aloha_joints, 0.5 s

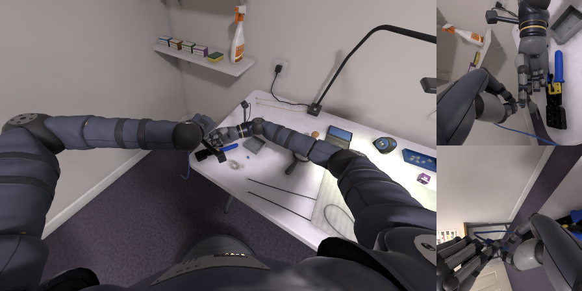R joints 54 35 -72 78 142 -52 35, 513 3 870, -54 83 15, 62 51 -60, 0, tips 15 36 124, 16 57 126, 7 46 63, -10 43 56, -22 41 51. L joints 85 26 -96 121 29 -81 58, 515 15 894, 38 23 -89, -78 61 -17, 0, tips 15 -40 124, 17 -53 126, 6 -44 66, -10 -42 59, -22 -41 53. Torso joints 613. Base. Head -6 52. Camera 125 -8 1318, 62 -6 -78, -10 -100 0
[1.485, 0.460, -1.678, 2.105, 0.511, -1.407, 1.004, 0.00, 0.015, -0.040, 0.124, 0.017, -0.053, 0.126, 0.006, -0.044, 0.066, -0.010, -0.042, 0.059, -0.022, -0.041, 0.053, 0.949, 0.613, -1.260, 1.359, 2.482, -0.905, 0.607, 0.00, 0.015, 0.036, 0.124, 0.016, 0.057, 0.126, 0.007, 0.046, 0.063, -0.010, 0.043, 0.056, -0.022, 0.041, 0.051, 0.613, 0.000, 0.000, 0.000, -0.099, 0.901]

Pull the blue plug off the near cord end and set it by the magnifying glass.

[1.485, 0.459, -1.678, 2.105, 0.511, -1.408, 1.005, 0.00, 0.018, -0.045, 0.122, 0.017, -0.047, 0.124, 0.006, -0.044, 0.066, -0.010, -0.042, 0.059, -0.021, -0.041, 0.053, 1.037, 0.585, -1.302, 1.313, 2.398, -0.994, 0.592, 0.00, 0.017, 0.044, 0.122, 0.017, 0.049, 0.123, 0.007, 0.046, 0.063, -0.010, 0.043, 0.056, -0.021, 0.041, 0.051, 0.613, 0.000, 0.000, 0.000, -0.098, 0.902]
